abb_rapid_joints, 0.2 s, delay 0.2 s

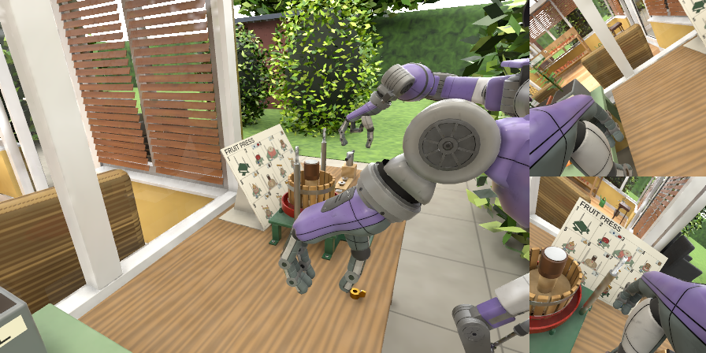R joints 115 72 -76 130 58 -91 78, 476 -279 259, 0 0 -100, 92 -38 0, 64, tips 15 7 125, 24 86 125, 6 86 126, -10 40 66. L joints 105 79 -65 98 83 -64 9, 540 398 262, 0 0 -100, -98 18 0, 32, tips 15 -23 124, 21 -70 125, 4 -70 125, -13 -71 122. Torso joints 374. Base. Camera 533 717 529, 23 -90 -37, -97 -24 -4
T_ROB_R: MoveAbsJ [115.3,72.0,-75.9,130.2,58.3,-90.9,77.9], vmax, fine, tool0;
T_ROB_R: g_MoveTo 63.6;
T_ROB_R: Set_thumb [15.2,7.5,124.6];
T_ROB_R: Set_index [24.1,86.1,125.5];
T_ROB_R: Set_middle [6.4,86.0,125.5];
T_ROB_R: Set_ring [-9.9,40.4,66.0];
T_ROB_L: MoveAbsJ [105.2,79.1,-64.9,98.4,83.2,-63.5,9.1], vmax, fine, tool0;
T_ROB_L: g_MoveTo 32.3;
T_ROB_L: Set_thumb [14.8,-23.0,124.2];
T_ROB_L: Set_index [20.6,-70.4,125.3];
T_ROB_L: Set_middle [3.8,-70.2,125.1];
T_ROB_L: Set_ring [-12.7,-70.9,121.6];
Set_torso [374.1];
Set_base [0.0,0.0,0.0];

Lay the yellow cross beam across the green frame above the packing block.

T_ROB_R: MoveAbsJ [102.0,80.9,-81.5,132.6,45.0,-74.5,77.8], vmax, fine, tool0;
T_ROB_R: g_MoveTo 63.7;
T_ROB_R: Set_thumb [15.2,7.1,124.7];
T_ROB_R: Set_index [24.0,86.3,125.5];
T_ROB_R: Set_middle [6.4,86.2,125.5];
T_ROB_R: Set_ring [-9.9,40.4,65.8];
T_ROB_L: MoveAbsJ [105.2,79.2,-64.9,98.6,83.1,-63.5,9.2], vmax, fine, tool0;
T_ROB_L: Set_thumb [14.9,-23.3,124.2];
T_ROB_L: Set_index [20.5,-70.3,125.3];
T_ROB_L: Set_middle [3.0,-69.9,125.2];
T_ROB_L: Set_ring [-12.4,-71.6,121.7];
Set_base [0.3,0.1,0.0];
